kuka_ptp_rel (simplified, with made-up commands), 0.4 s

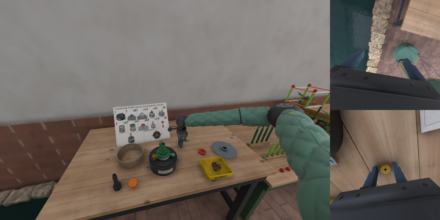R joints 91 48 -111 98 -92 70 -33, 790 -280 15, 0 0 -100, 99 -10 -1, 40. L joints 114 106 -88 134 103 -112 30, 387 578 342, 0 0 -100, 0 -100 0, 110. Torso joints 631. Base. Camera 149 -17 642, 88 -19 -44, -21 -98 0

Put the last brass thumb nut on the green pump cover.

R: PTP_REL {A1 0.00, A2 -0.06, A3 0.01, A4 -0.08, A5 0.05, A6 0.10, A7 -0.06}
R: GRIP(0.3)
